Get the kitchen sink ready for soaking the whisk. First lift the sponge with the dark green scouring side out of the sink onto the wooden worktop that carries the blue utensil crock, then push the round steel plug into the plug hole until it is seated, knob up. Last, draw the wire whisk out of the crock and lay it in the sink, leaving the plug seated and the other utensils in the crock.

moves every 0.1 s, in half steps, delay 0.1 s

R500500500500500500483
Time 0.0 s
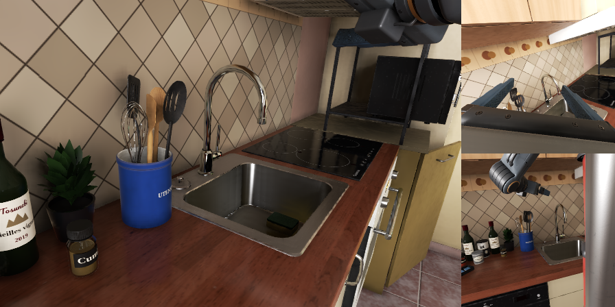C519 R526486370462507592586539533128e634422336

R501510508498502501500
R504524520496504499500
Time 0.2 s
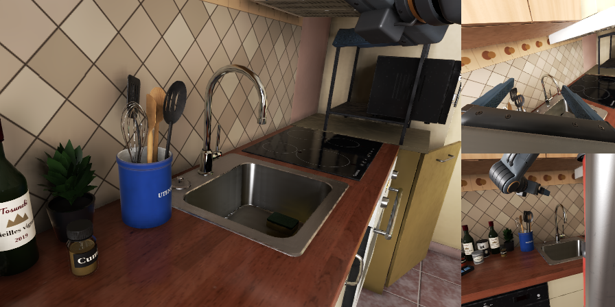C519 R526486370462507592586539533128e634422336

R509548539489508498500
R512570555484510495500
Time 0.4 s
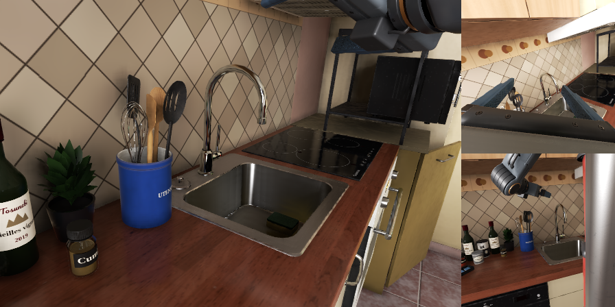C519 R526490372464509593587539530120e633422336

R512588568480512496500
R514594573480514496500
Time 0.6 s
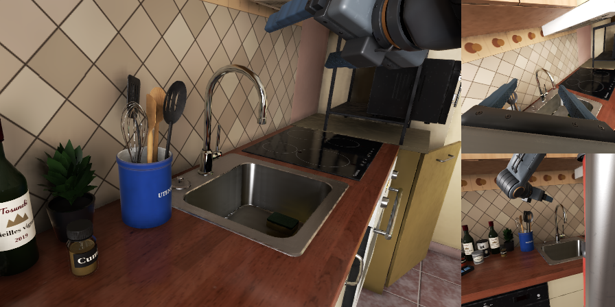C519 R528498379467515593589539525111e631423337

R517596575477516495500
R516596573477516495500
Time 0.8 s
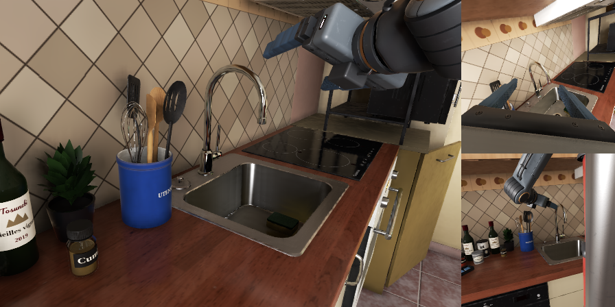C519 R529508387473522594590540517111e628424337

R515596571477514495500
R515594569479514494500
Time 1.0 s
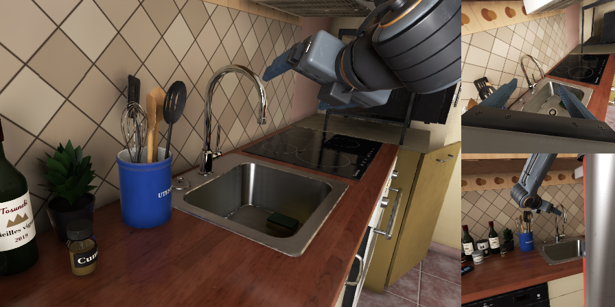C519 R531518394478530593591540508111e624425339

R517594568477514495500
R517596568477514495500
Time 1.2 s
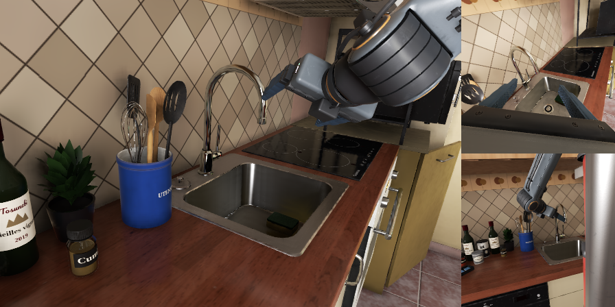C519 R532528402484538591592538501111e619426341

R517594568477516495500
R516596566477516495500
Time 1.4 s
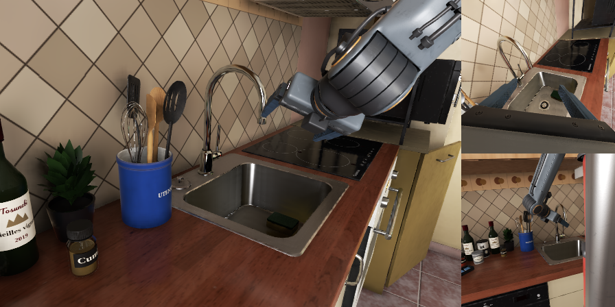C519 R534538409489545589593536493111e614428344

R516596566478514497500
R518596566478514497500
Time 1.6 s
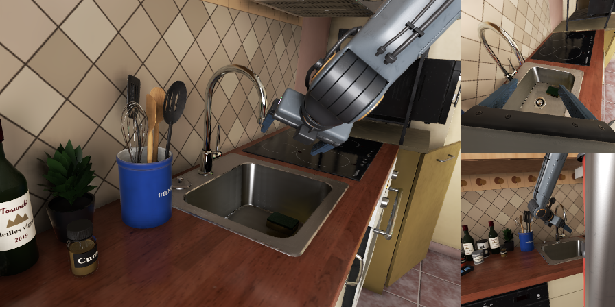C519 R536548416495552585593534484111e609430348

R515596564477516495500
R515598563477516495500
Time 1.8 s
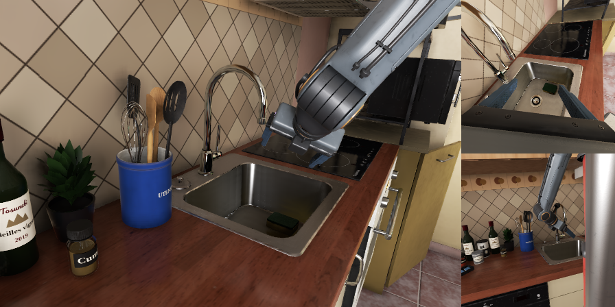C519 R537558423500559581592531477111e604433352

R516598560475514496500
R518598559475514496500
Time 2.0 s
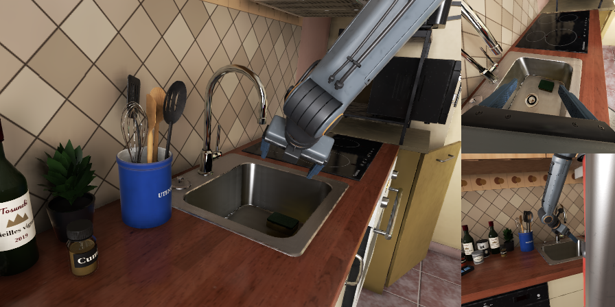C519 R539568430506565576591527469111e598438358

R518598559475516496500
R517598557478516497500
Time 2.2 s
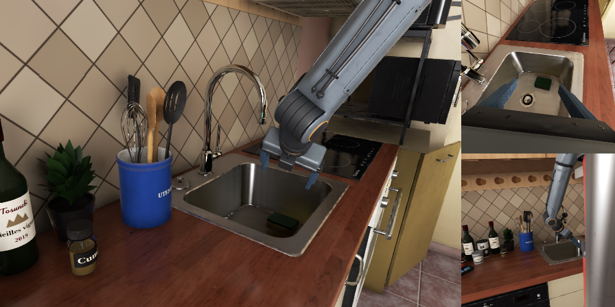C519 R541579436512572569590522462111e593442364

R519596555478516497500
R517596551477514495500
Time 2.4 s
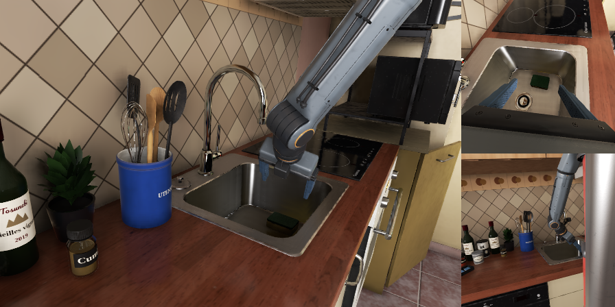C519 R543589442517577562587518455111e589448371

R515582544480512496500
R508558531487510498500
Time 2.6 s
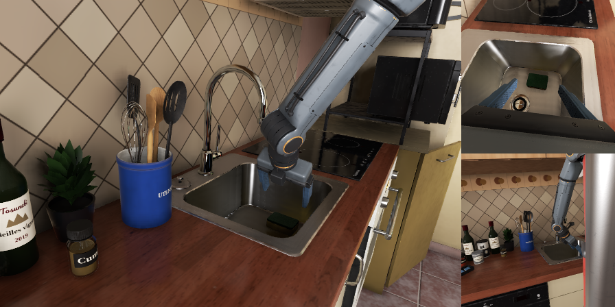C519 R545599447521581554585512449111e585454379

R506530517492506501500
R503514508
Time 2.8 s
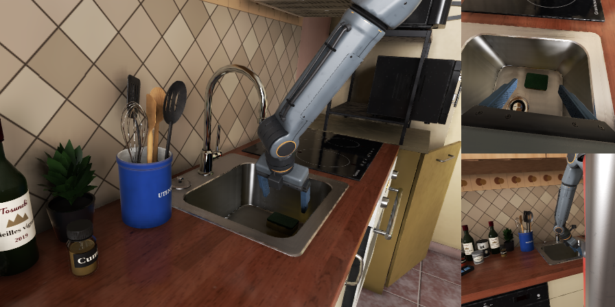C519 R545604450524583550583509446111e583459384

hold
hold
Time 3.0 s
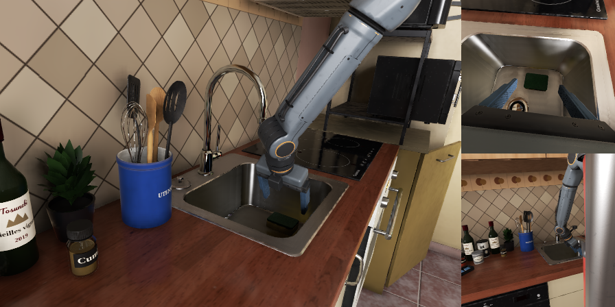C519 R546605451524584549583509445111e583460385

R500500500
R502514506
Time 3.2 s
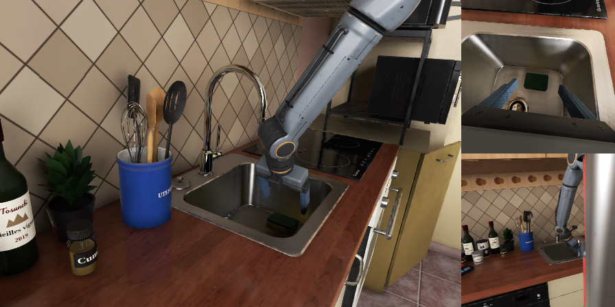C519 R546605451523584549583509445111e583460385

R504532513500502500500
R506558525
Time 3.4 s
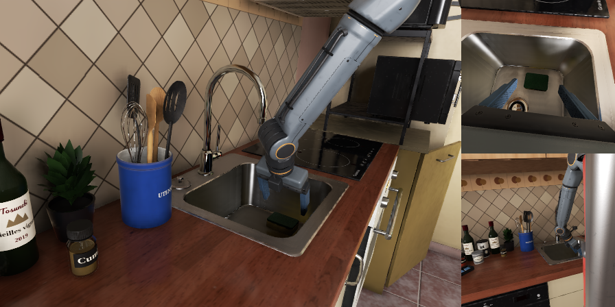C519 R546607451523584549583509445111e582461385

R509576533500504500500
R510576530
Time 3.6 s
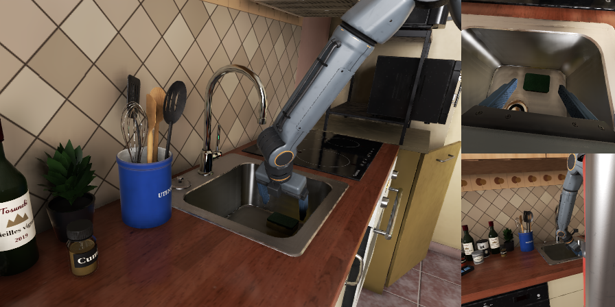C519 R547614454524584549583509444111e580465388

R510562524
R508546518
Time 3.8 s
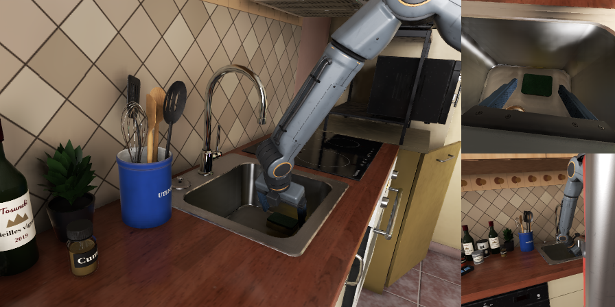C519 R548621457525584549582509443111e578472392

R507538515
R503520508
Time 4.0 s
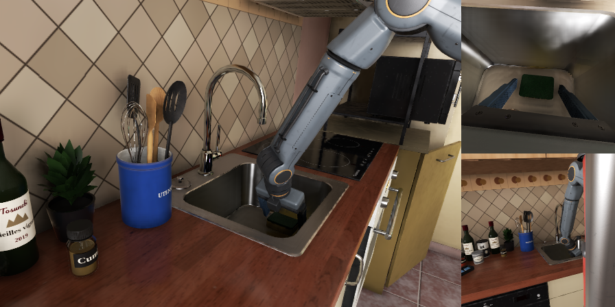C519 R549626459525584549582509443111e577476395

hold
hold
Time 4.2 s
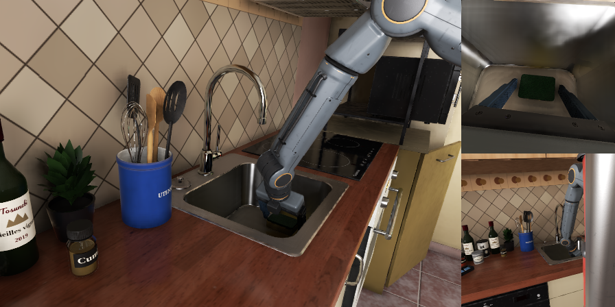C519 R549628460525584549582509443111e576478396

R500500500500500500465
hold
hold
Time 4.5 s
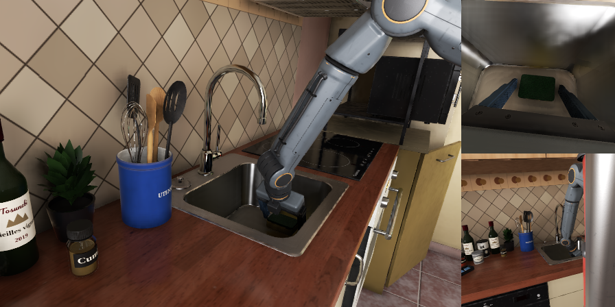C519 R549628460525584549582509444111e576478396

R500498500
hold
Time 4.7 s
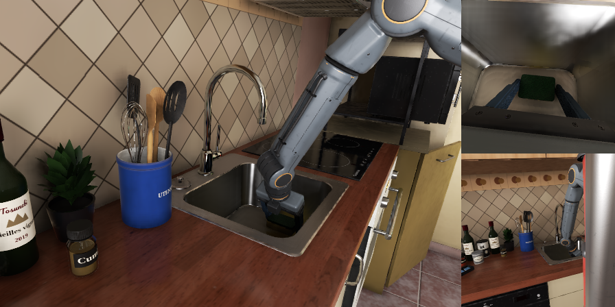C519 R549628460525584549582509443084e576478396

R500500500500500500497
hold
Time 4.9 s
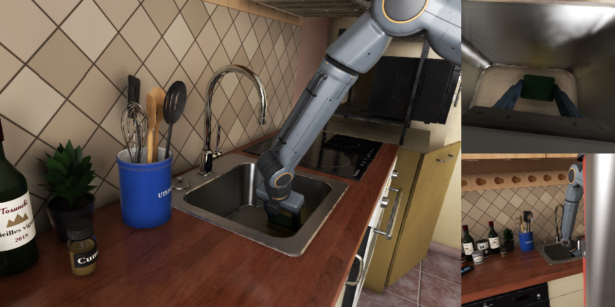C519 R549628460525584549582509443077e576478396

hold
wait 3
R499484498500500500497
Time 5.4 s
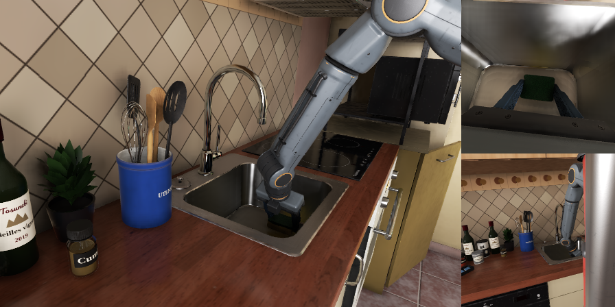C519 R549628460525584549582509443075e576478396

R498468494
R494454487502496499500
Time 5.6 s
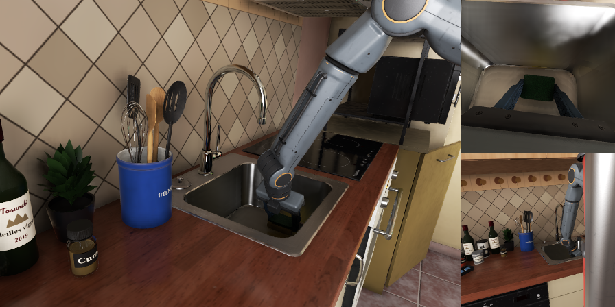C519 R549627460525584549582509443075e576477395

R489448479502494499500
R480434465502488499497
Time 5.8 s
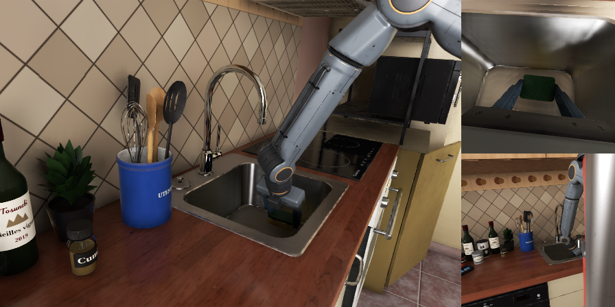C519 R548622459524584549583509444080e578473394

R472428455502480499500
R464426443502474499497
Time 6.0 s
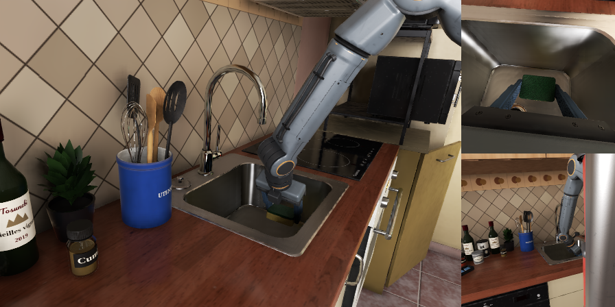C519 R546616455522583551585510447084e579468390

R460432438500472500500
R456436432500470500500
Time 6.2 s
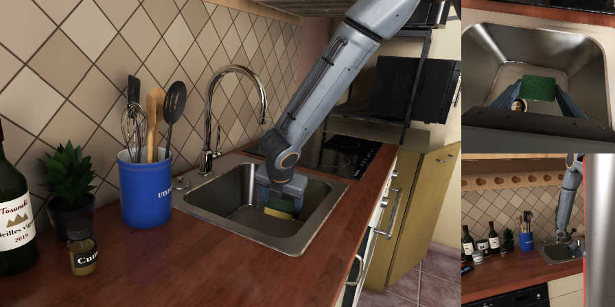C519 R543608449517583554589510456086e581461384

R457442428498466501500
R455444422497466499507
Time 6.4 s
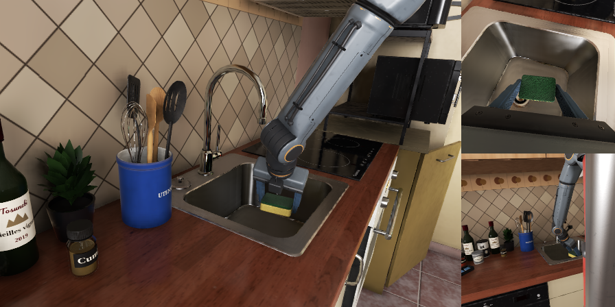C519 R538601443511583555593510466087e583455378

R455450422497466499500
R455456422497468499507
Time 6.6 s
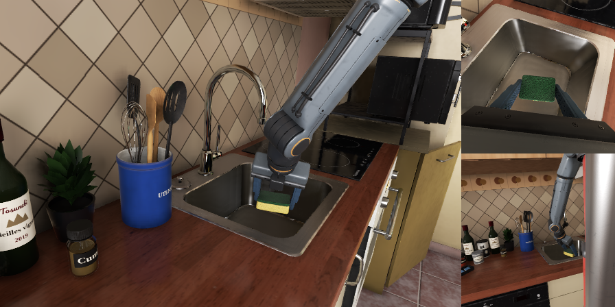C519 R534595435505583556597510478085e586450372

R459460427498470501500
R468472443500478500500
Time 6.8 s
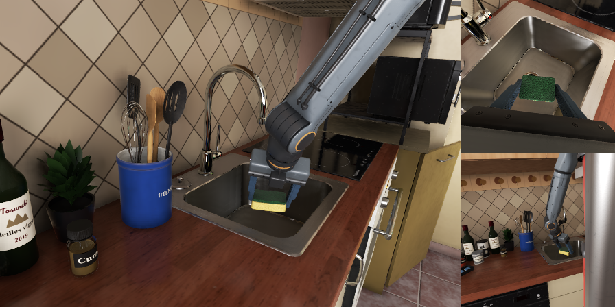C519 R529591426498583556599509490085e588446367

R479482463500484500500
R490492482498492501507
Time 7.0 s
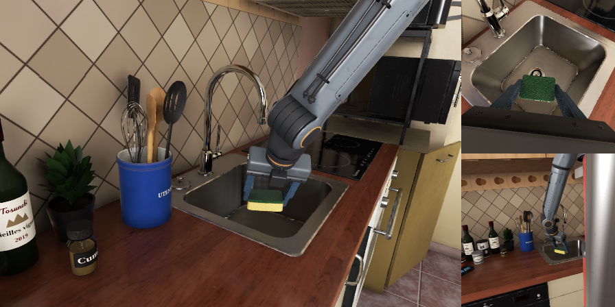C519 R525587420493583555600509498082e590444363

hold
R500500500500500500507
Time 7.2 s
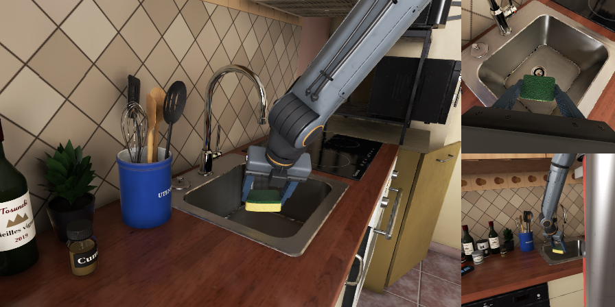C519 R524586417491583555600509502080e591443362

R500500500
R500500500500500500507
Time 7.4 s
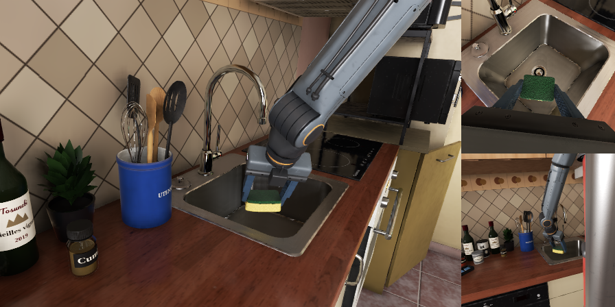C519 R524586417491583554600509502078e591443362

hold
R500500500500500500507
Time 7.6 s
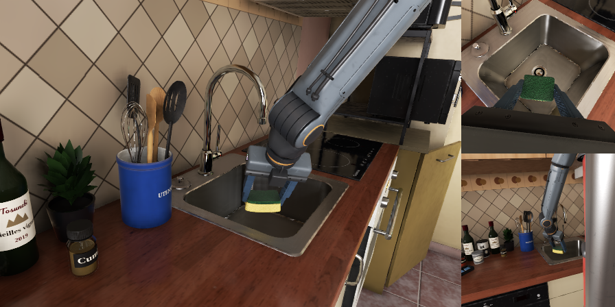C519 R524586417491583555600509502076e591443362

hold
R500500500500500500507
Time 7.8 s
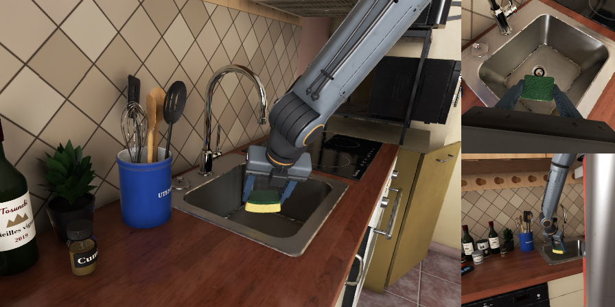C519 R524586417491583554600509502074e591443362

R499498498
R493494485500494500507
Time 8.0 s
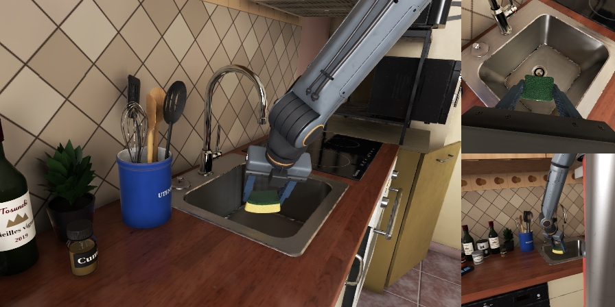C519 R524586417491583555600509502073e591443362

R482488466500488500500
R469478439500478500507
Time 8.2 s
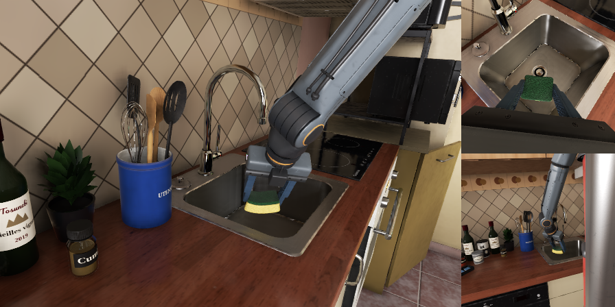C519 R523586416490583554600509503071e591443361

R457472417500470500500
R450472403498466501507
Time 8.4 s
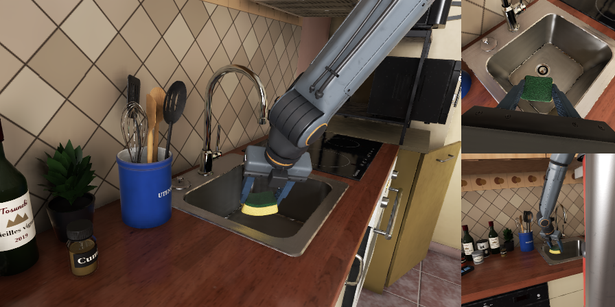C519 R520584411487583554599509510069e592441358

R448478397497464499500
R450486395497464499507
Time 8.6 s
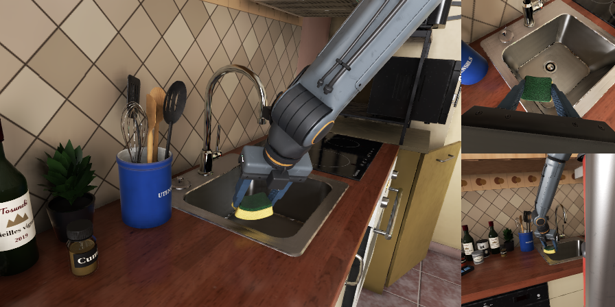C519 R515581401480583552597509523068e594439353

R452492394498464501500
R453504398498464501507
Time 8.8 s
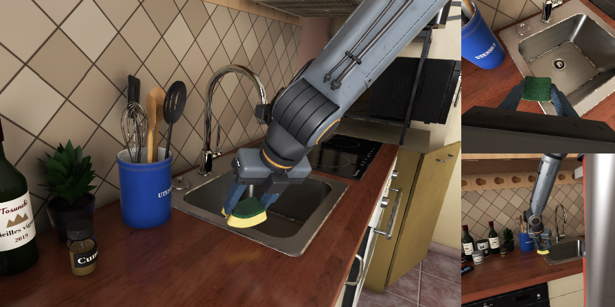C519 R510579390474584549593508535066e595439349

R458516407498468501500
R468534429498476501507
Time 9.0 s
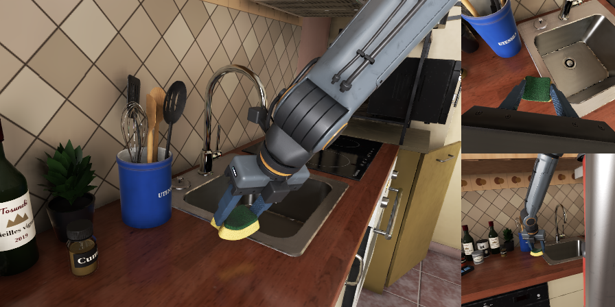C519 R505579379468584545588508547064e595439345

R480542452500484500500
R488542477500492500507
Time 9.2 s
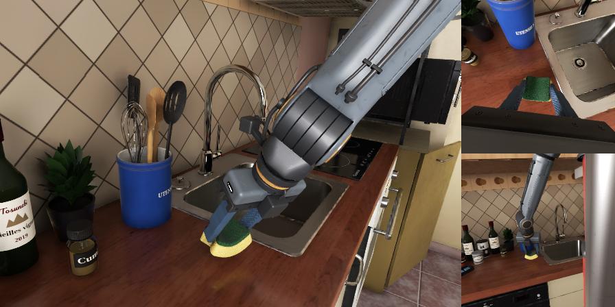C519 R501582370464584541583508554063e592440343

R497534492
R500520500498498501500
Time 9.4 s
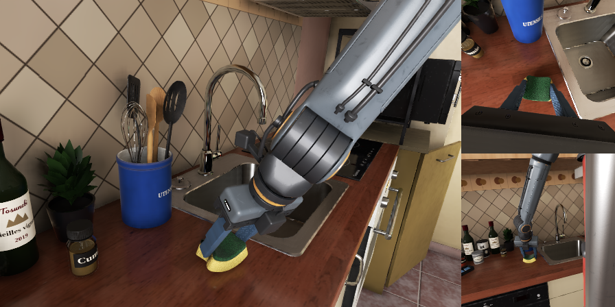C519 R500587367463584541582508557061e589443341

hold
hold
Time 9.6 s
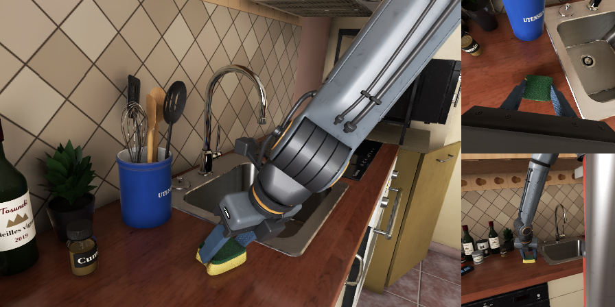C519 R499589367462584540581509558062e588444341

hold
R503504501500500500540
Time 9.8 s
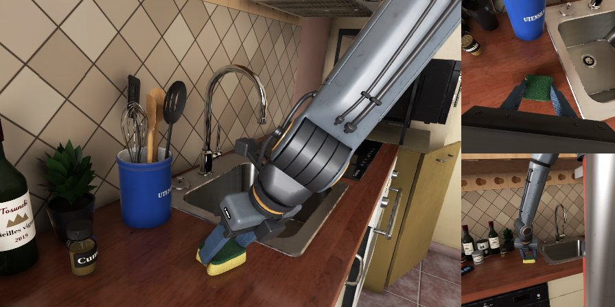C519 R499589367462584539581509558062e588444341

R503502501500500500540
R501502502500502500540
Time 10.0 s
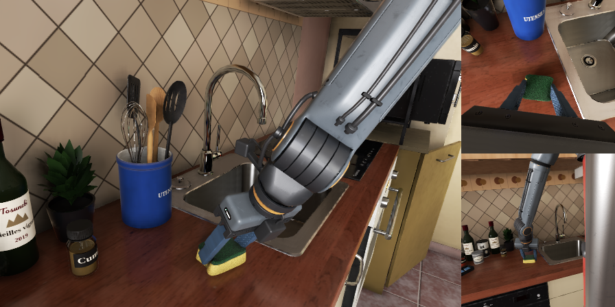C519 R499589367462584539581509558062e588444341

R501502502499502498540
R501502502501500497540
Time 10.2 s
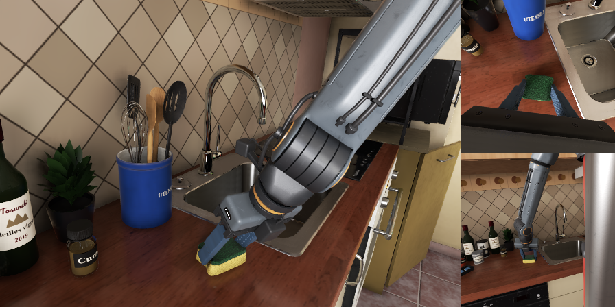C519 R499589367462584539581510558075e588444341

R504502505502500499520
hold
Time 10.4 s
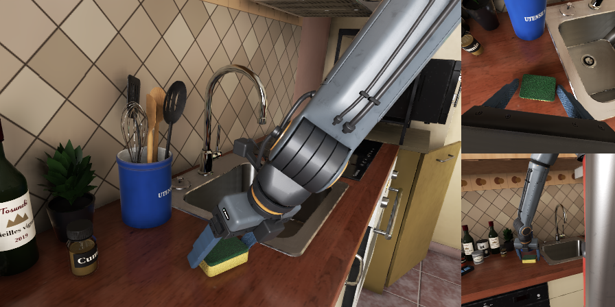C519 R499589367463584540581508558104e588444341

hold
hold
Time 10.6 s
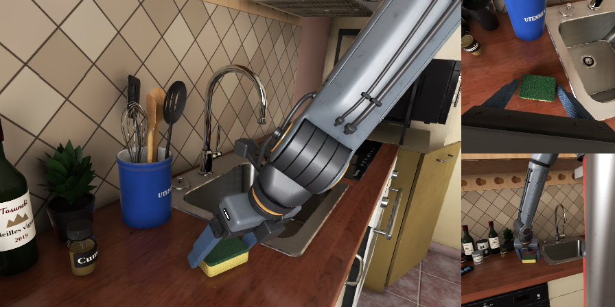C519 R499589367462584540581509558104e588444341

hold
R504484501
R508464499
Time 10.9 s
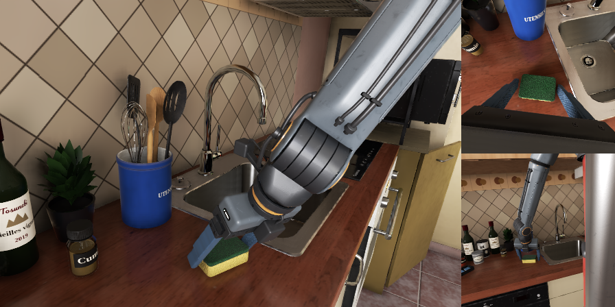C519 R499589367463584540581508558105e588444341

R508442497
R504438501
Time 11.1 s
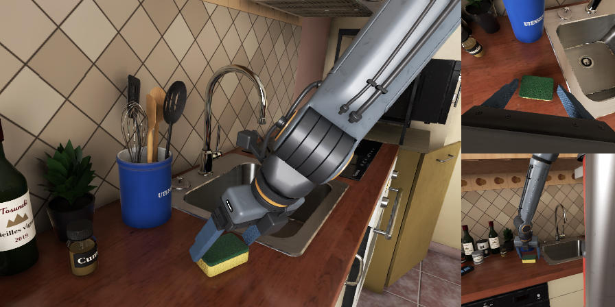C519 R500584367462584540581509558105e590442341

R501442516500498500500
R494454540500496500500
